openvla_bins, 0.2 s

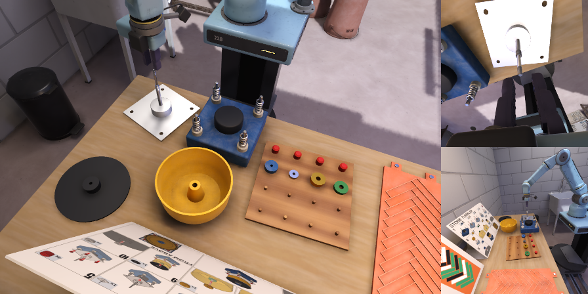R -150 -193 668, -3 58 81, -83 -47 30, 20. Base. Camera 605, 3 -58 -82

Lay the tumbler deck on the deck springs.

127 138 142 128 129 129 70 128 128 128
